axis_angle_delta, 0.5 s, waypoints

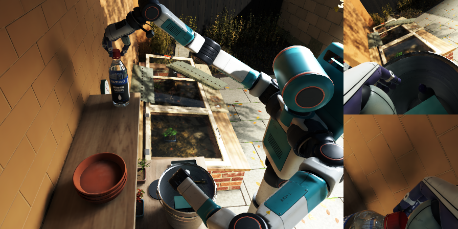R 682 -242 849, 25 -29 -92, 95 26 18, 27, tips 15 20 122, 22 61 123, 4 62 123, -12 56 120, -28 58 108. L 410 8 301, -17 5 -98, 0 100 5, 89, tips 15 5 122, 21 -99 120, 4 -100 123, -12 -100 120, -28 -99 100. Camera 532 610 1205, -6 -78 -62, -100 9 0

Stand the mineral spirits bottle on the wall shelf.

right position: 0.0 0.0 -0.3; rotation: 0.07 0.71 -0.70 0.2; gripper: 3.2; thumb: 0.0 -0.3 0.0; index: 0.0 0.3 0.0; middle: 0.0 0.3 0.0; ring: 0.0 0.3 0.0; little: 0.0 0.3 0.0
left position: 0.0 -0.2 -6.4; gripper: 6.6; thumb: 0.1 -1.2 0.1; index: 0.0 0.7 0.2; middle: 0.0 0.3 0.0; ring: 0.0 0.2 0.0; little: 0.0 0.1 0.1
